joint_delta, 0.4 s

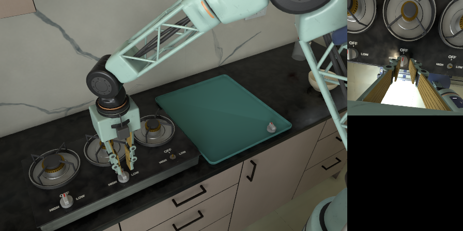R joints -48 28 102 0 50 48, 523 549 997, 0 0 -100, 0 -100 0, 28. Torso joints 21. Camera -103 714 1737, 66 -37 -65, -50 -87 -1

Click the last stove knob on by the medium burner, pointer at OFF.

R565460551515499456507
